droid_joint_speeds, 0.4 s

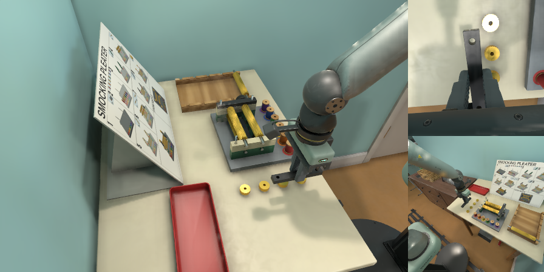R joints 17 20 9 118 -5 42 -5, 467 -75 86, 0 0 -100, -1 -100 0, 17. Torso joints 458. Camera 761 275 612, -15 -69 -71, -98 22 -1

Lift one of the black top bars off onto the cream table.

[-0.16, 0.20, -0.03, 0.18, -0.08, -0.38, 0.21, 1.00, 0.000]
